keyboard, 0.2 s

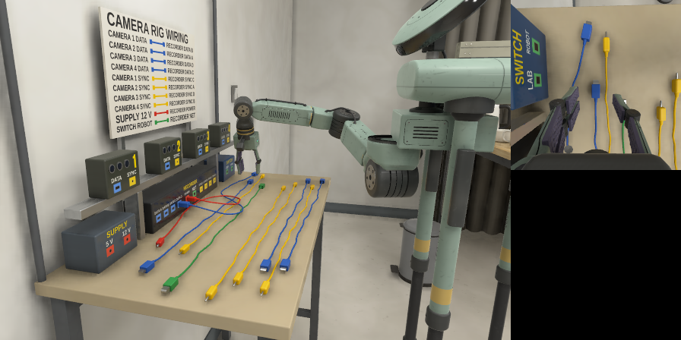R -23 317 1355, 8 96 26, 96 0 -29, 56. Base. Camera 381, 0 23 97, 100 0 0

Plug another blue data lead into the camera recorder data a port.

> a1 f13 x29
